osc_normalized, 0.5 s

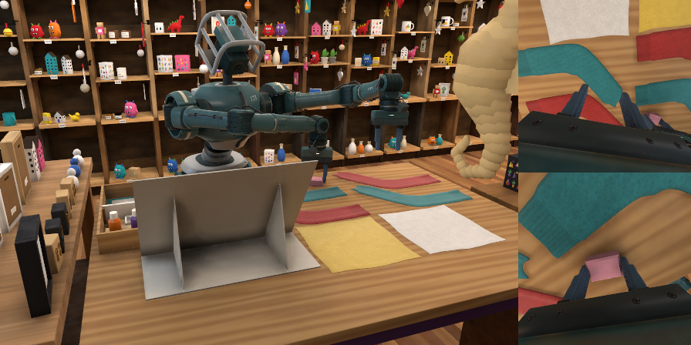R 381 172 23, 0 -1 -100, -62 -79 1, 52. L 602 290 181, 14 -10 -99, -57 -82 0, 56. Base. Camera 1496 -788 560, -80 51 -33, 54 84 -1

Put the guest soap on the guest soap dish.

[0.004, -0.111, 0.283, 0.002, -0.001, 0.007, 0.12, 0.000, 0.000, 0.000, 0.000, 0.000, 0.000, -0.02, 0.000, 0.000, 0.000]
